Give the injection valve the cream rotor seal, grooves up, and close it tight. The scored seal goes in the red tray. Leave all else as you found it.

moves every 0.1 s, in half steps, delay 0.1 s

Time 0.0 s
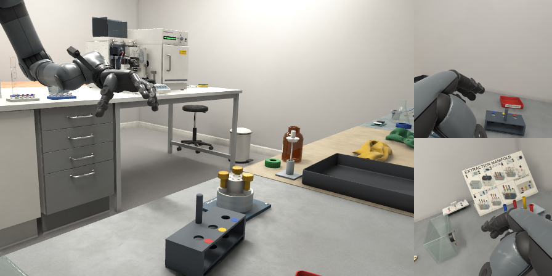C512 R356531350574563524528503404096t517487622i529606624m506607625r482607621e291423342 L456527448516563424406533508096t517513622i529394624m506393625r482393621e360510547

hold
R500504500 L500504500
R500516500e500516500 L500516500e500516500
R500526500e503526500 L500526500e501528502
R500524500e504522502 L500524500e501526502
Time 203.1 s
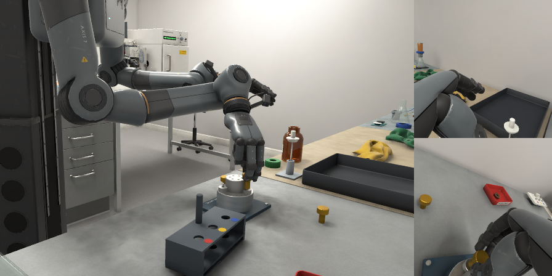C512 R528563440500600500522500402017t517530623i525563625m506565624r486542557e442524424 L542532532546563438411533468096t517513622i529394623m506393625r482393621e413515583

Rt500502499i500498499m500499499
R497500500500494500500t501500500i500501500m500501500
R497500500500460500500t500499500i500501500e482494452
R497500500500420500500t500498500i500502500m500502500
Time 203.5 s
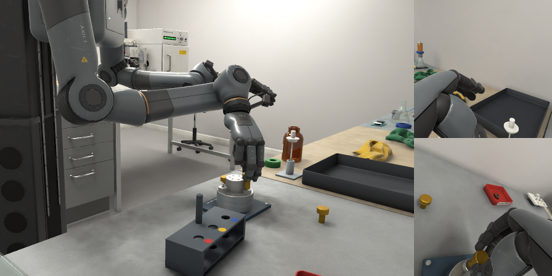C512 R528563440500600500523500403019t517529623i525564625m506565624r486542557e442524423 L542532532546563438411533468096t517513622i529394623m506393625r482393621e414515583

R497500500500398500500t499498500i500502500m500503500
R497498500500390500500t500497500i500503500m500504500e462454380
R498498501502388499500i500503500m500501500
R498500501502388499500i500504500r500499502
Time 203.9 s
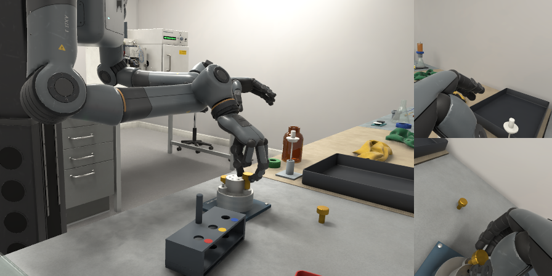C512 R527563439500600499580499439024t517527623i525567625m506568624r486542557e434518402 L542532532546563438411533468096t517513622i529394623m506393625r482393621e414515583

R498500501500388500500t500499500i500502500r500499505e502410392
R498498501501388502500m500500501r500498506
R498496501503390500500i500499499m500501500r500499506
R498498501503394500500r500499505
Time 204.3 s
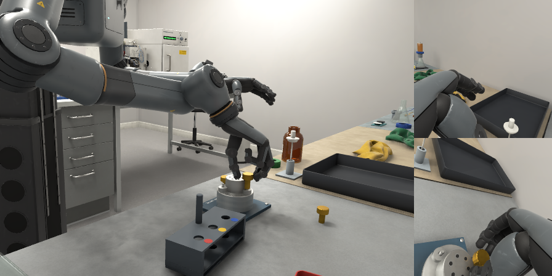C512 R527563440500600498598500519027t517525623i526570625m506568624r487541561e435500379 L542532532546563438411533468096t517513622i529394623m506393625r482393621e413515583

R500496497503408500500i500499500
R503496495503424500500r500500502
R502498496500434500500
R502496496500436500500
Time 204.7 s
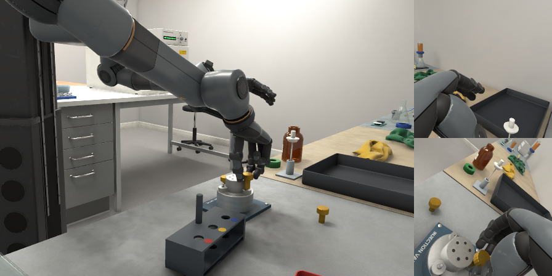C512 R527563440501600500563500577027t517525623i526569625m506569624r487540566e451476369 L542532532546563438411533468096t517513622i529394623m506393625r482393621e413515583

R502496496500434500500
R502496499501430502500
R500498503501426502500
R501496504501412502500
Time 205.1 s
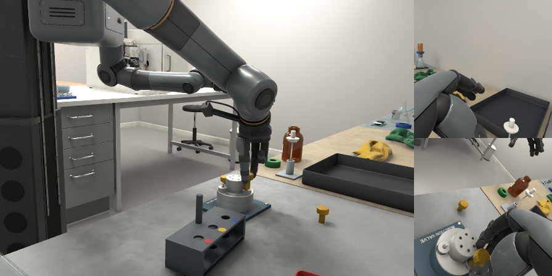C512 R527563439502600499519501598027t517525623i525569625m506569624r487540566e462470371 L542532532546563438411533468096t517513622i529394623m506393625r482393621e413515583

R501498502498398501500
R504498502500390500500
R504498502500388503500e570518566
R503498500498388501500
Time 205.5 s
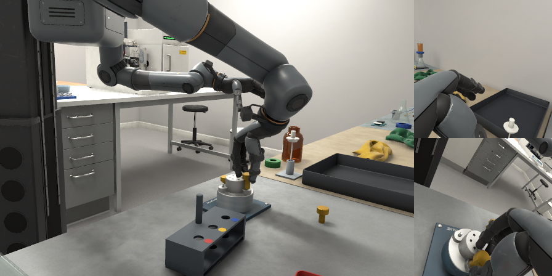C512 R527563439502600501449501586027t517525623i525569625m506569624r487540566e474476381 L542532532546563438411533468096t517513622i529394623m506393625r482393621e413515583

R503498500497388500500
R501498502497388500500
R503498503497390500500e540496553
R503498503497390500500
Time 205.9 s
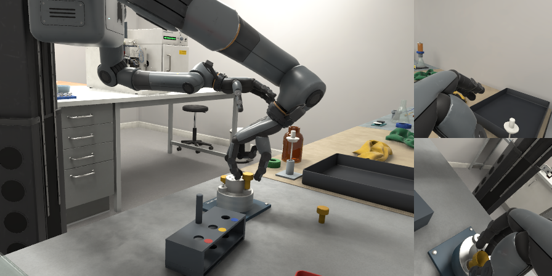C512 R527563440501600501402501519027t517525623i525569625m506569624r487540566e486478394 L542532532546563438411533468096t517513622i529394623m506393625r482393621e413515583

R501500502497388500500
R501500502497388500500e519484518
R501498502497396500500
R500498503500436500500
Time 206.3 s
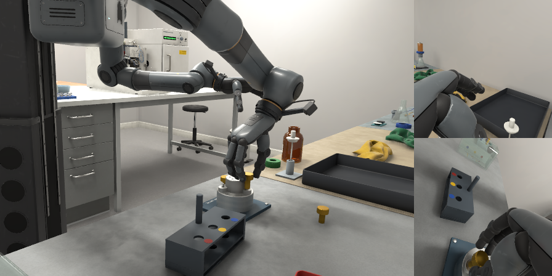C512 R528563440501600501420501440027t517525623i525569625m506569624r487540566e491476401 L542532532546563438411533468096t517513622i529394623m506393625r482393621e413515583

R498500501500478500500
hold
hold
R501500502500502500500t499502500i500496499m500498500
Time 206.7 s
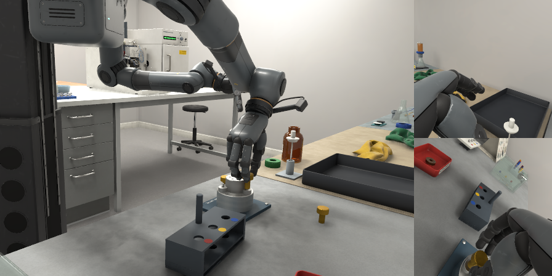C512 R528563440501600501440501420027t517525623i525569625m506569624r487540566e492474401 L542532532546563438411533468096t517513622i529394623m506393625r482393621e414515583

Rt499504500i499495499m500496500
R500500500500504500500i500495500m500496500
R499500498500510500500t500504500m500496500
R499500498500544500500t502512497i500495499m500495498r500500499
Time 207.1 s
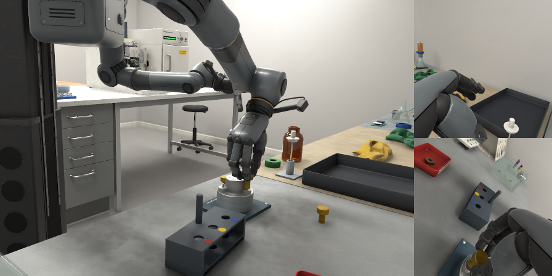C512 R528563440501600501439501421021t516528623i525565624m506566624r487540566e492475401 L542532532546563438411533468096t517513622i529394623m506393625r482393621e414515583

R499500498500582500500t503526490i499489495m500489495r500500497
R499500498500602500500t503524491i499490496m500491496
R497500497502608499500t504525491i499489496m500491496r500500497e483508477
R497498497502610499500t504527489i499486495m500489495r500500497
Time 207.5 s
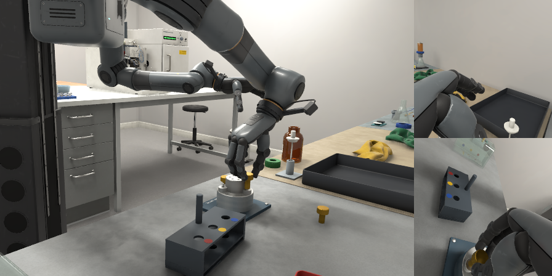C512 R528563440501600500408501462016t516531623i525564624m506563623r487540564e490477400 L542532533546563438411533468096t517513622i529394623m506393625r482393621e414515583

R496500498501610502500t505531486i499484494m500487494
R496500498501610502500t505533485i499483494m500486494r500500497e460500447
R496500498502610499500t506537483i498480493m500483493r500500497
R494500500502612499500t506534484i498481493
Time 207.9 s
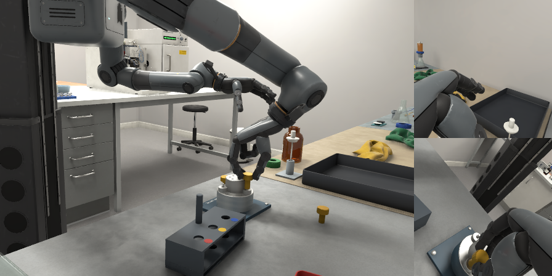C512 R528563440501600500409501543015t516531623i525563624m506563623r487540561e484478392 L542532532546563438411533468096t517513622i529394623m506393625r482393621e414515583

R494500500502612499500t506531487i499483494m500485494r500501498e434482433
R496500501502610499500t506527490i499486496m500488496r500501498
R496500501502606499500t505520493i499490497m500491497
R496500501502594499500t505516496i499492498m500494498r500501499
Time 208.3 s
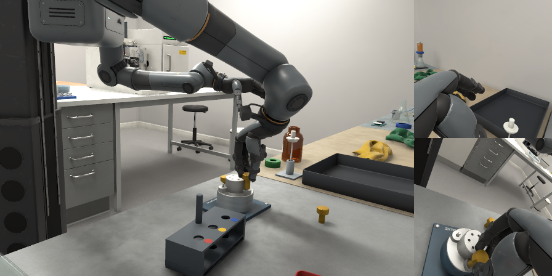C512 R528563440501600500471501596015t515531623i525563624m506563624r487541558e470475378 L542532532546563438411533468096t517513622i529394623m506393625r482393621e414515583

R497502500500580500500t504511497i499494498m500496498r500501499
R497502500500572500500t503507499i500496499m500498499
R496502501502568499500t502505499i500496499r500501499e449512481
R495502504502566499500t501508498i499494498m500497499r500501500
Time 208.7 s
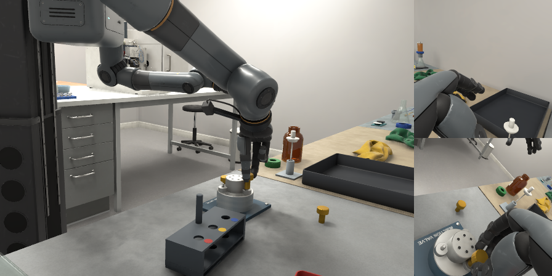C512 R528562440501600499534501594017t517530623i525564625m506564624r486542557e460470370 L542532532546563438411533468096t517513622i529394623m506393625r482393621e413515583

R495502504502566499500t502515496i499491498m500494498e431562496
R497502505502576499500t503518494i499490497m500492497
R498500507500590497500t504520493i499489497m500491497
R498500504500600497500t504519494i499490497m500492497
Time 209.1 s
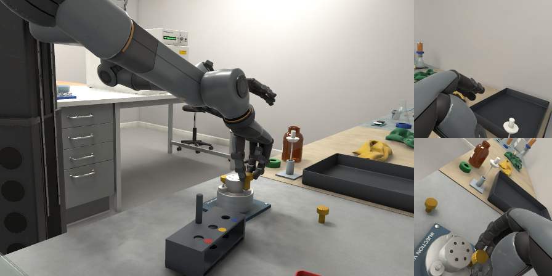C512 R527562440500600500577500564016t516530623i525563624m506563624r486543557e446482370 L542532532546563438411533468096t517513622i529394623m506393625r482393621e414515583

R500500503500606497500t504518494i499491497m500493497
R501500504499610498500t504516495
R503500503499612498500t503515495m500494498e488596608
R503500503499612498500t503516495
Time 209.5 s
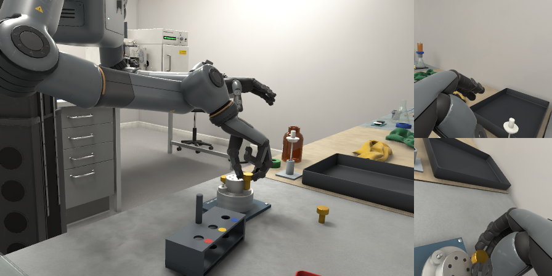C512 R527563440500600500600500491016t516530623i525564624m506563624r486543557e432507386 L542532532546563438411533468096t517513622i529394623m506393625r482393621e414515583

R501500502499612498500t503518495m500493498
R501498502500612500500t503520493i499489496m500492497e539548619
R503498500498612501500
R501498502498588501500t503519494i499490497m500493497
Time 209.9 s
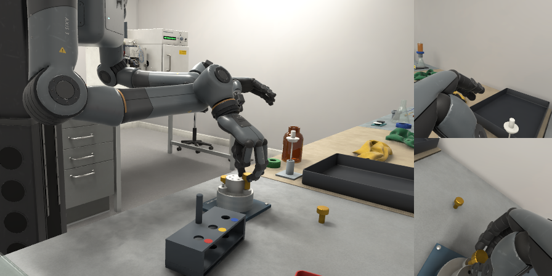C512 R527563439501600501559500420016t517530623i525564624m506563624r486543557e436522410 L542532532546563438411533468096t517513622i529394623m506393625r482393621e413515583

R500498503497546500500
Rt504520493i499489497m500492497
hold
Rt503514496i499491497m500495498
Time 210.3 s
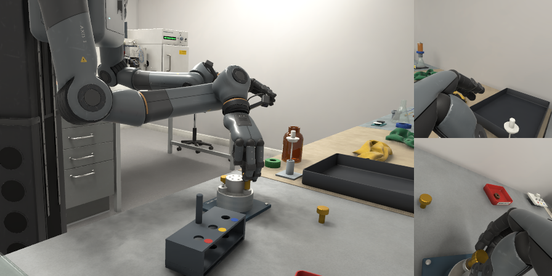C512 R527563440500600500522500402016t516531623i525564624m506563624r486543557e442524424 L542532532546563438411533468096t517513622i529394623m506393625r482393621e413515583

Rt502512497i499492498m500496499
Rt502511497
R503498500
Rt502510497i499493497
Ri499493498
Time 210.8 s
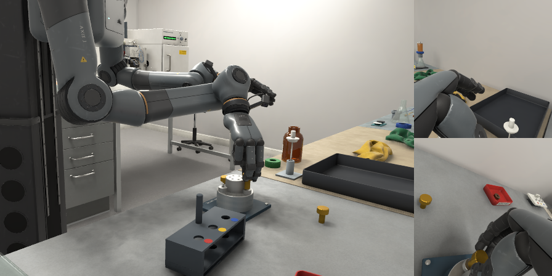C512 R527563440500600499522499403017t517530623i525564625m506563624r486543557e442524424 L542532532546563438411533468096t517513622i529394623m506393625r482393621e414515583

Rt502511497
Rt503516496i499491498m500494498
Rt502516495i499491497
Rt501506499i500497499m500498499
R501498502500494500500t500499500i500501500m500501500
R501498502500458500500t500498500i500501500
R500498500500418500500t500498500i500502500m500502500e464484409
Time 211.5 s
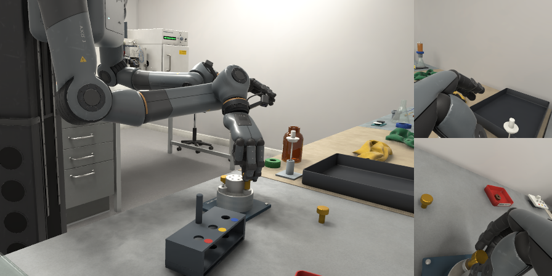C512 R528563440500600499528499404019t516529623i525565625m506565625r486543557e442524423 L542532532546563438411533468096t517513622i529394623m506393625r482393621e414515583

R497500500500398500500t500497500i500502500m500502500
R497500500500392500500i500503500
R497500500501390502500t500498500e470440380
R497500500501390502500m500502500r500498504
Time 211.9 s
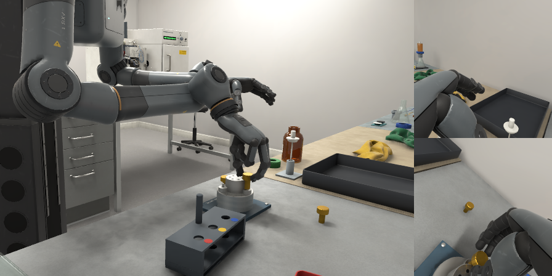C512 R528563440501600499587499451024t516526623i525567625m506567625r486543557e434518402 L542532532546563438411533468096t517513622i529394623m506393625r482393621e414515583

R497502500501390502500r500497506e504410391
R499500498502390499500r500498507
R499498498503392500500r500499506
R499500498501396502500r500500504
